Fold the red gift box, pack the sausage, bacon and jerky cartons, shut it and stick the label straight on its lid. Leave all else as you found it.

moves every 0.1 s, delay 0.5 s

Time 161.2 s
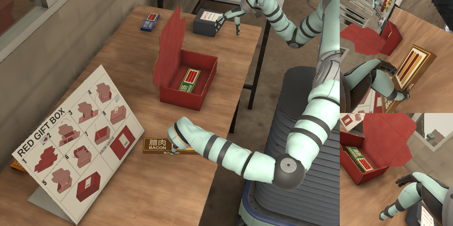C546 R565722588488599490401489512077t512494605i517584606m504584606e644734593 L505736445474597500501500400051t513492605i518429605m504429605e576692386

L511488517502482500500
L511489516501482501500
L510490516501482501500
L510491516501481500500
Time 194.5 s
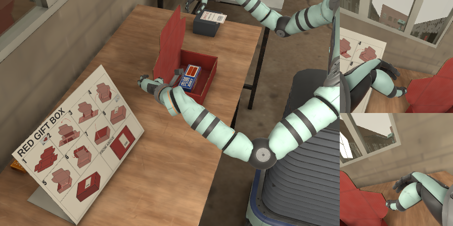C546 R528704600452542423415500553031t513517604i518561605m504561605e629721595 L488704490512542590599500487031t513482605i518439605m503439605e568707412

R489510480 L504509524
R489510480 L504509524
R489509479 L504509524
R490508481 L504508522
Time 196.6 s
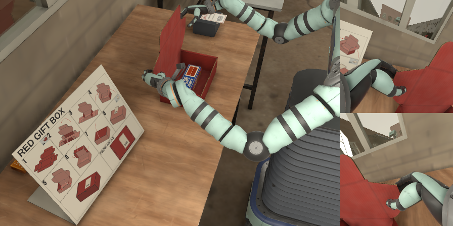C546 R519712587452543423415500553024t513520604i518557605m504557605e625724587 L490712506512542590599500487024t513479605i518442605m503443605e567712422

Rt499504500i500494500m500495500 Lt500495499i500505500m500501499
Rt500504500i500494500m500495500 Lt500495500i500505500
Rt500504500i500495500m500494500 Lt500495500i500505500
Rt500505500m500499499 Lt500499500i500505500
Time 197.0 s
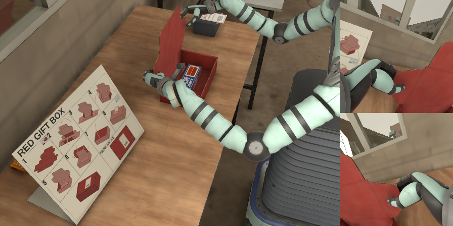C546 R519712587452543423415500553014t513525604i518552605m504552605e625724587 L490712506512542590599500487013t513473605i518447605m503449606e567712422

Rt500502500m500499499 Lt500501500i500505500
Rt501506498i499495498m500497498 Lt500493497i499504498m500502499
Rt501512495i499491496m500494497 Lt501486495i499507496m500504498
Rt502516493i499488495m500493497 Lt502481493i499509495m501505498
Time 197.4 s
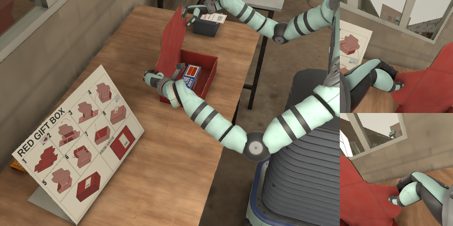C546 R519712587452543423415500553004t513529604i518545606m504546606e625724587 L490712506512543590599500487003t513468605i518452605m503452605e567712422

Lt502483493
Lt502485494
Lm500505498
hold
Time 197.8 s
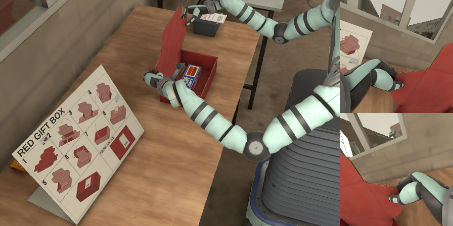C546 R519712587452543423415500553000t513531605i518543606m504545605e625724587 L490712506512542590599500487001t513467605i518455606m503452605e567712422

hold
hold
hold
R502497499
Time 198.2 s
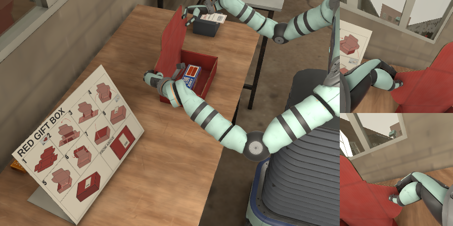C546 R519712587452543423415500553000t513531604i522540605m503543605e625724587 L490712506512543590599500487000t513464604i518455605m504452605e567712422

hold
Rt502516494i495490495
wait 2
R505498498500504500500i494489495 L505498498500496500500
R508498496500508500500 L509498498500492500500
R509497495500509501500 L510498498500490500500
R509498495500510501500t504517493i498490495e505511484 L510498498501490500500
R508499495500510500500 L510498499501490500500
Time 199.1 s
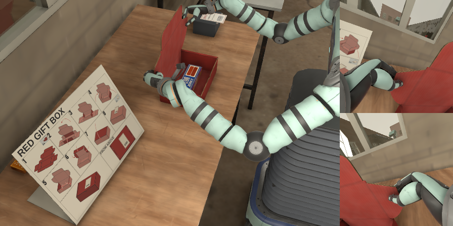C546 R519712587452543423415500553000t513531604i522540605m503542605e625724587 L490712506512543590599500487000t513464604i518455605m504452605e567712422

R507499494500510500500 L510499500500491500500
R507499494500510500500e506508490 L510499502500491500500t503486494m500507497
R507498493500509500500e508506496 L510498502500490500500
R507498492499509500500e508505497 L511499503500490500500
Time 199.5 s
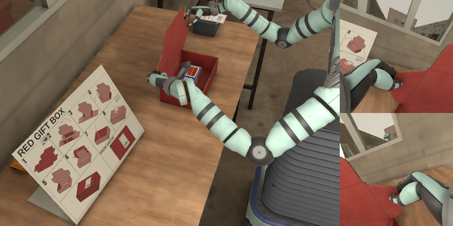C546 R522711586443543430422500563000t512531604i518541605m503543605e628727584 L493712505501543590600500499000t512464604i518455605m504452605e570715420

R507498491499510500500t504515494i497488495m501492496e507505496 L511499504500491500500
R506499490500510500500e505505495 L511499505500491500500t504487495i499511495
R505499489500509501500e504504494 L511499505500490500500
R505499489500509501500e503504493 L511500506501490500500
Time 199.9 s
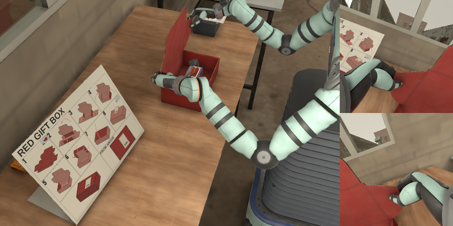C546 R525712584433543439433500574000t512532604i519541605m503545606e631732578 L496712505487542590599500514000t512464604i518454605m503451605e575721421

R505499489500509500500e502503493 L511500507501491500500
R505500489500509500500e501502493 L511500507500491500500
R505500489500510500500m500495497e500502493 L510500506499491500500
R504500489499510500500e499502493 L510501506500491500500
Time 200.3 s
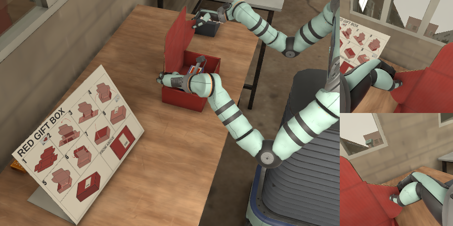C546 R527712582425543450445500583000t512532603i518542605m503544605e635734577 L499712505474543587596500529000t512463604i517454605m503452605e581727427

R503501489500509500500e498501494 L510501507500491500500e508505517
R503501490500509500500e497500494 L510501507500490499500e503502511
R503501490500510499500e496500494 L509502507500490499500e500500508
R502501489500510499500e495499495 L508502507500491500500e500500508
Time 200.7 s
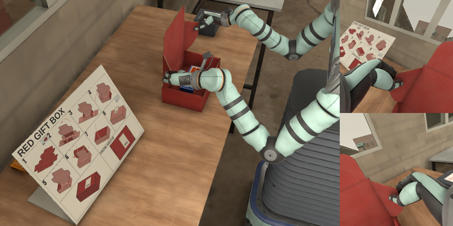C546 R529712579418542462458499591000t513532604i518542605m503543605e637736574 L503712506461542582590500543000t513464604i517454605m503453604e587733435

R502502488500509500500e495499495 L508502508499491500500e499499509
R502502489500509500500e494499494 L508502508499491499500e499499511
R501503490500509499500e492498493 L508502508500491499500e502501515
R501503490500509499500t502516494m501497499e492499488 L508503508500491500500
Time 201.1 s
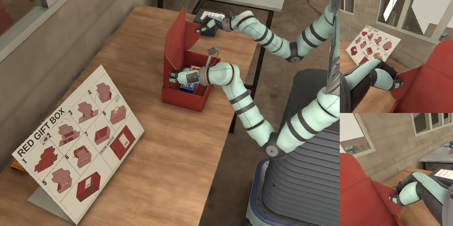C546 R531712575413542475472500596000t514532604i518542605m503542604e637737571 L507712507449542575583500556000t513465604i517454605m503454604e590735441

R500503489500509499500e493499482 L507503508499491500500
R500503489500510499500e493499479 L507503509499491499500
R500504489500509499500 L507504508500491499500t501486494m500503498
R505509491500505499500 L510509504
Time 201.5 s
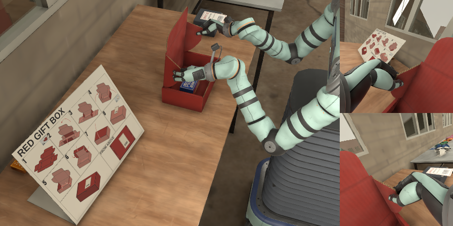C546 R532713572410541488487500599000t514531604i518542605m503542604e635737568 L510713509438542567573500568000t514465604i517454605m503454604e591735445

R511515492 L514515499499499499500
R513518493t500517493m500498499 L515518497499501499500
R511520495500498499500 L512520497
R508520496500497499500 L509520497499503499500t499485494i499510496m501502499e509506484
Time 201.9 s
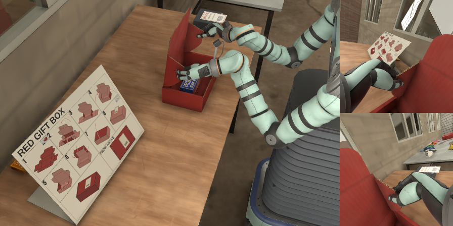C546 R533714568409542502502500600000t514531604i518542605m504542604e632737561 L512714512429541557563500578000t514465604i517454605m503454604e594736453

R507521498500497498500 L508520498e506505483
R506519498500497498500 L507518498500503499500
R505516498500497499500e511502510 L505516498500503499500
R503510499 L503509500
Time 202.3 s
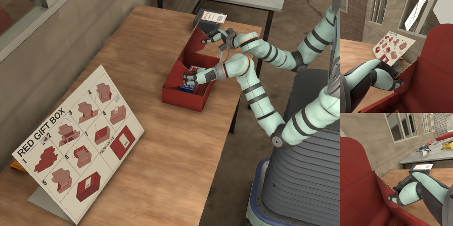C546 R538719566409541504505500600000t514531604i518542605m504542604e637739558 L518719510427541555560500580000t514465604i517454605m503455604e600739453

L501504501499502499500i500511495
hold
hold
R500499500500500500500
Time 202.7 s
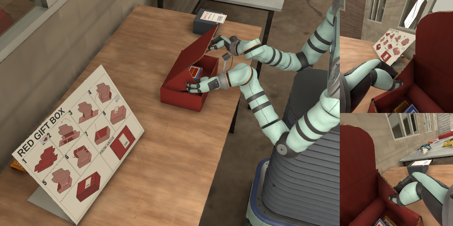C546 R542727565409542501502500600000t514531604i518542605m504542605e644742560 L521727508429541557562500578000t513465604i517454605m504454604e604741447

hold
L501501502
hold
Rt500515495i498489496m500499500
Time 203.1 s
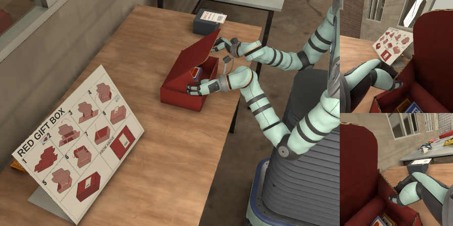C546 R542729565409541501501500600000t514531604i518542605m504542605e646742561 L522729508430541558563500577000t513465604i517454605m504454604e604741444

Rt500506498i499496498
Rt500499500i500501500m500501500
hold
Rt500499500i501502501m500502500
Rt500499500i500503501m500503500
Rt500496500i500506501m500506500
Rt500491500i500516499m500512501
Rt500486500i501523497m500515501
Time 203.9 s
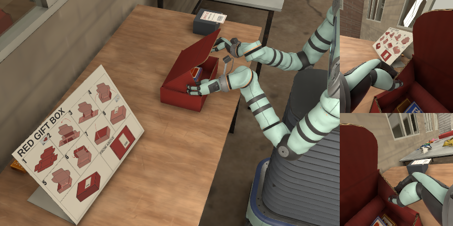C546 R542728565409541501501500600001t513528605i518542605m504542605e646742561 L522729508430541558563500577000t513465604i517454605m504454604e604741445

Rt499483500i500524498m500516500
Rt499482500i500519499m500517500
Rt500481499i499515500m500517500
Rt501484499i500514500m500520500
Rt500486498i500512500m500520499
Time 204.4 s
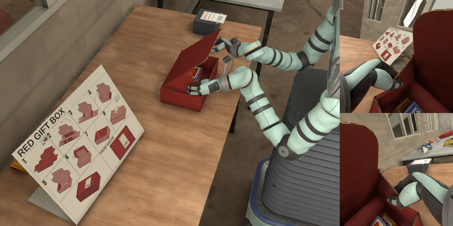C546 R542729565409541501501500600011t513524605i518548607m503549605e646742561 L522729508430541558563500577000t513465604i517454605m504454604e604741445

Rt500491499m500514500
Ri500505499
Ri500503499m500502500
hold
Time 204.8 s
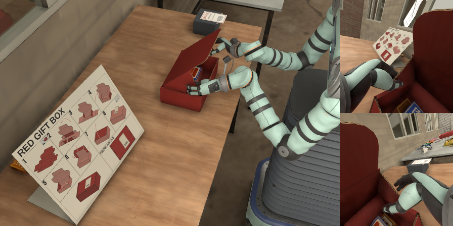C546 R542729565409541501501500600056t512504605i518574605m503570606e646742561 L522729508430541558563500577000t513465604i517454605m504454604e604741445

hold
hold
hold
R502499500
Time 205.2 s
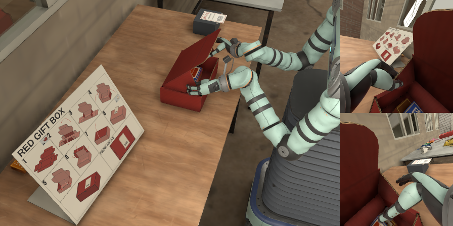C546 R542729565409541501501500600080t513490603i518587605m503589606e646742561 L522729508430541558563500577000t513465604i517454605m504454604e604741445

R504500499500499499500
R510500498
R516498497
R522494500500498499500
R527492506501494498500e522503513
R520489514501490497500e518499526
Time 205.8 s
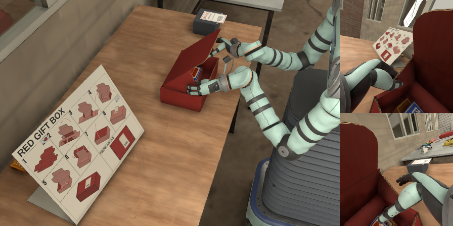C546 R542729565409542501501500600080t513489603i518589604m503589605e646742561 L522729508430541558563500577000t513465604i517454605m504454604e604741445

R509486519501486496500e508495534
R503484522501484495500e502491539
R502483522502483494500e501488540
R502482521502483495500e501484541
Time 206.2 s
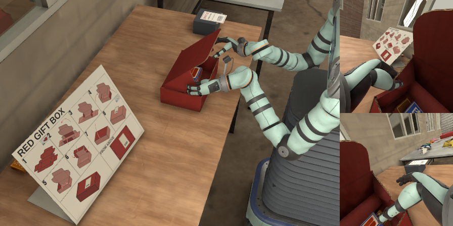C546 R550728564410543498497500600080t513489603i518589604m503589605e652743561 L522729508430541558563500577000t513465604i517454605m504454604e604741445

R502482521502483495500e501480543
R500482519502484494500e498477542
R498480514502484494500
R493477506504484494500
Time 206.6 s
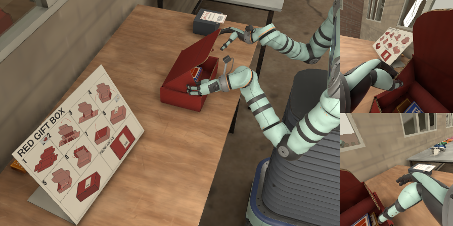C546 R554722572416550480476499597080t513489603i518589604m503590605e657742575 L522729508430541558563500577000t513465604i517454605m504454604e604741445

R489474498506485494500 Lt500486494i500510497
R486472494506485494500
R485472493506485493500
R486472494507485493500
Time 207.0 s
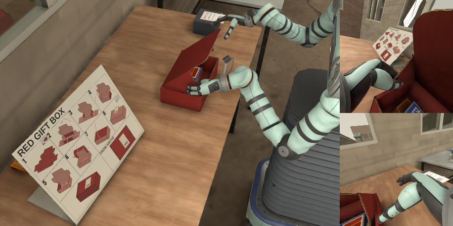C546 R555715580428557461452499588080t513489603i518589604m503590605e657733593 L522729508430541558563500577000t513465604i517454605m504454604e604741444

R486472494507485494500
R485473492506486494500
R485476489505486494500
R482487477504489496500
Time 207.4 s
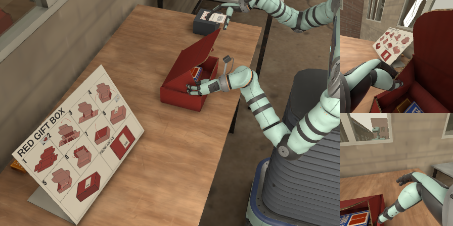C546 R550705579444567451433498574080t513489603i518589604m503590605e648721605 L522729508430541558563500577000t513465604i518453605m504454604e605741444

R478498464503493498500
R476504457502496499500
R476506455502496500500e469503471
R476507455501496500500
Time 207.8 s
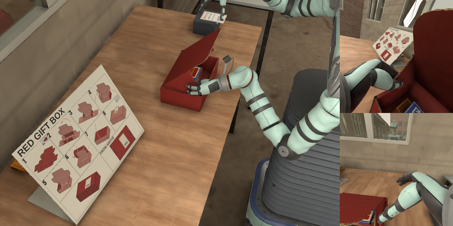C546 R544694576463577448418499557080t513489603i518589604m503590605e635707611 L522729508430541558563500577000t513465604i518453605m504454604e605741444

R477507456501496500500
R489509461501497500500
R505511468501498500500
R515513480500501501500
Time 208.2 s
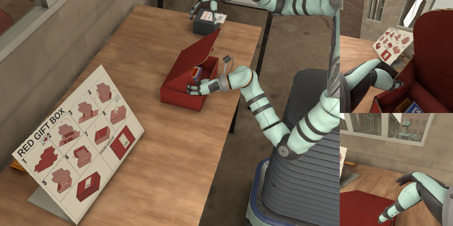C546 R534693561472581448412500548080t513489603i518589604m503590605e621701606 L522729508430541558563500577000t513465604i518454605m504454604e605741445

R518514491500504501500
R513511496500504500500
hold
Rt497500500
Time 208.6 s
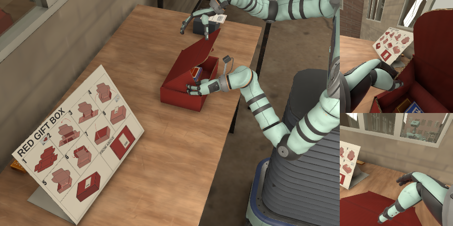C546 R527698543476582448410500543080t513489603i518589604m503590605e610701594 L522729508430541558563500577000t514465604i518454605m504454604e605741445

hold
Rt497500500 Lt500487495i499509496m500502499
Rt497500500 Lt500494498i500504499m500501500
Rt496500500 Lt500501500i500499500m500499500
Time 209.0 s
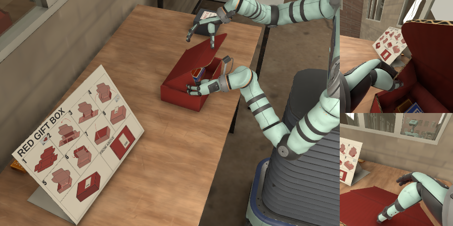C546 R532703539473582449411500547080t515489603i518589604m503590605e612706593 L522729509430542558564500577000t512466604i518454605m504454604e605741445

hold
Lt500501500i500498500m500498500
Rt496500500 Lt501502500i500498500m500497500
Lt501505500i500495500m500495501
Lt501511500i500490500m500489501
Lt500515500i500486500m500486501
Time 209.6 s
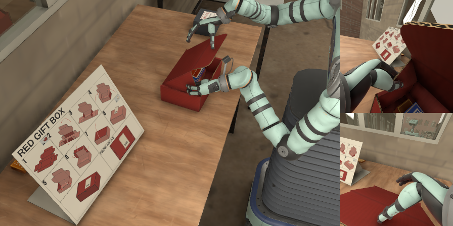C546 R532703539474582449411500546080t514489603i518589604m503590605e612706592 L522729509430542558564500577001t512467605i518453606m504454604e605741444

Rt498500500 Lt500518500i500483500m500485501
Lt500518500i500483500m500483501
Lm500487500
Rt499500500 Lm500493500
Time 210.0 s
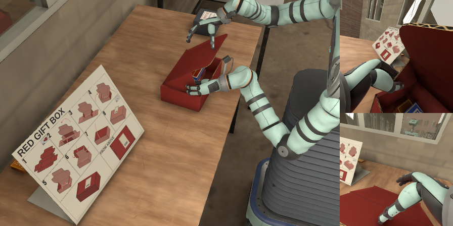C546 R532703539474582449412500547080t512489603i518589604m503590605e612707592 L522729509430542558564500577009t513471605i518450605m504450604e604741445

hold
hold
hold
L501498499
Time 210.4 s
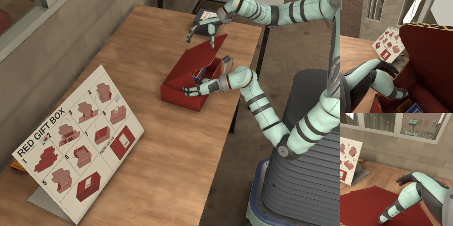C546 R532703539473582449412500547080t512489603i518589604m503590605e612707592 L522729509430542558564500577048t513491605i518430606m504430606e604741444

Rt499500500 L509493492
L519487484
L519489482501503500500
L511494484501508501500e502500471
Rt499500500 L502499487502513502500e492495460
L495503490503517502500e487490454
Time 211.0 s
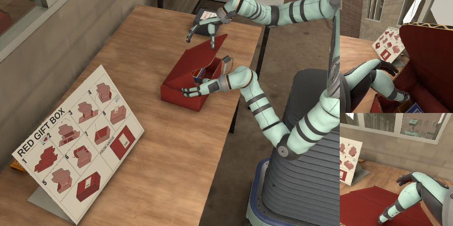C546 R532703539473582449412500547080t512489603i518589604m503590605e612707592 L522729508430542558564500577057t513495605i518426605m504426606e604741444

Rt500499500 L492504490503518502500e484485451
L492505490503518502500e483480451
L492505491503519501500
L492505491503519501500
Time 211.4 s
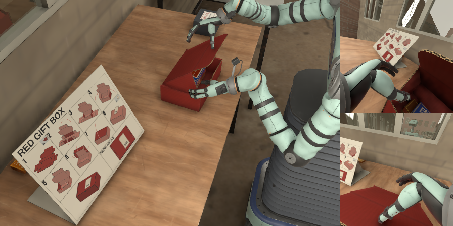C546 R532703539473582449412500547080t512490603i518589604m503590605e612707592 L528725502434541562568500573057t513495605i518426605m504426606e609743436

L492505490503519502500
L492505491503518502500
L492506500502514501500
L492509513501509501500
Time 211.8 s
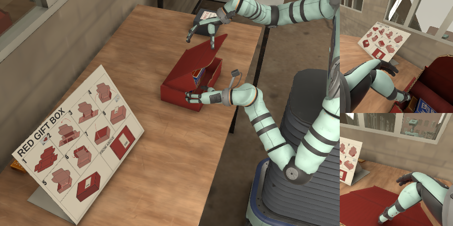C546 R532703539473582449411500547080t512490603i518589604m503590605e612707592 L526728498451537579585499553057t513495605i518426605m504426606e603737416

L493508524
L494506531500502500500e486508526
Rt501499500 L497506522e490506520
L500507508e498504510
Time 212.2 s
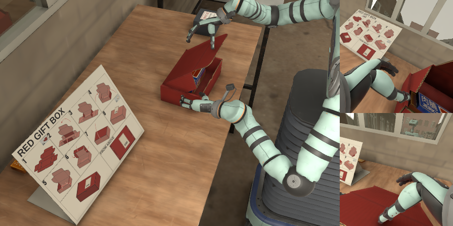C546 R532703539473582449411500546080t512490603i518589604m503590605e612707592 L523730495474532591596499527057t513495605i518426605m504426606e596725400

L501507501e502504504
L501507500e502503503
Rt499499499 Le501502502
L501502499
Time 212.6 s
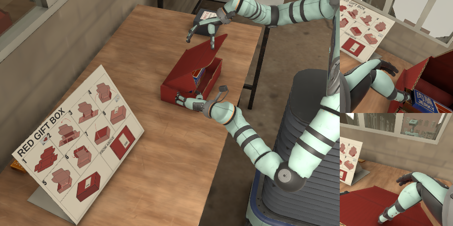C546 R532703539473582449411500547080t513490603i518589604m503590605e612707592 L519734504482531594598500519057t513495605i518426605m504426606e590725406

L501501500
Rt499499500 Lt495500499
R502499500 Lt494500499
R512509497500504500500
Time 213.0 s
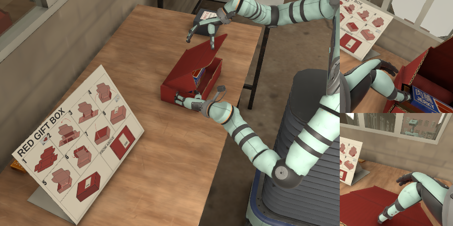C546 R532703539473582449411500547080t513490603i518589604m503590605e612707592 L519738507483531594598500518057t514496605i518426605m504426606e590727409

R523521492500510500500t499500500 Lt493501500
R523525492500511500500
R515525496500509500500 Lt492501500
R507523499501507501500 Lt493499499
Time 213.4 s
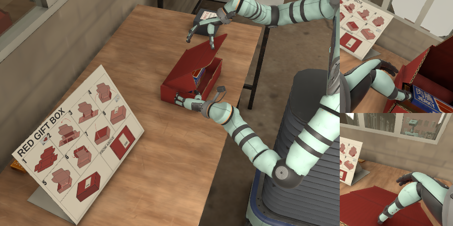C546 R532703539473582449412500547080t513489603i518589604m503590605e612707592 L519738507483531594598499518057t516495605i518426605m504426606e590727409

R502522501502507503500t498499499
R498520503503508507500
R496516504505509512500t496500500 L500501499
R494513505505508512500t495501500 Lt494499500
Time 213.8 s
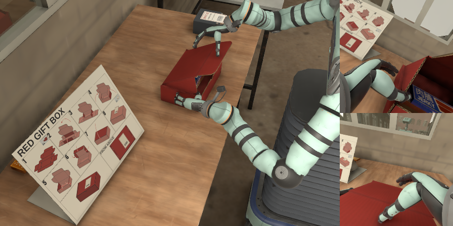C546 R539710537468582452417500556080t513490604i518589604m503590605e616713591 L519738507483531594598499518058t514497605i518426605m504426606e590727409

R491512506504507509500
R489510507502506504500t494504501
R489509506500505500500t494505501
R492506504t494507502 Lt493500499
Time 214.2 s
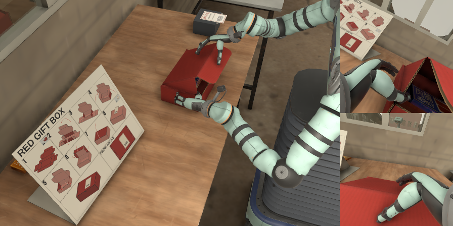C546 R540719538459581458424496565080t515488603i518589604m503590605e621719589 L519738507483531594598499518057t513496604i518426605m504426606e590727409

Rt495508502
Rt496509502 Lt493500499
Rt497510503
Lt493501499
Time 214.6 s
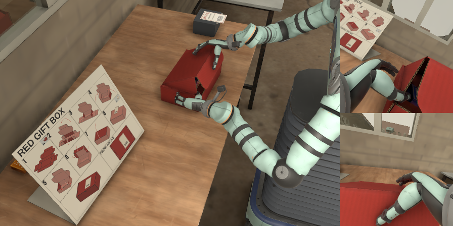C546 R536724541446577466433484572080t514485602i518589604m503590605e624722588 L519738507483531593598499518056t513495605i518426605m504426606e590727409

Rt498510502
Rt498510502
Rt498510502
R499499502t498509502 Lt492501500
